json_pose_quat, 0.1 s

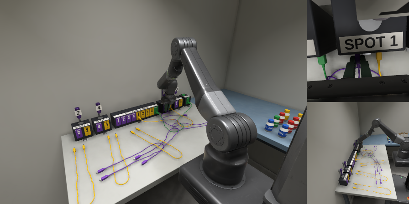R 686 -199 44, 20 1 -98, 1 -100 0, 11. Base. Camera -173 452 585, 78 -48 -40, -53 -85 -2
{"arm": {"position": [0.686, -0.199, 0.044], "rotation": [0.003, -0.995, -0.002, -0.098], "gripper": 0.011}, "base": [0.000, 0.000, 0.000]}

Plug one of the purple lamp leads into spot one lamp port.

{"arm": {"position": [0.696, -0.199, 0.045], "rotation": [0.002, -0.995, -0.002, -0.100], "gripper": 0.000}}
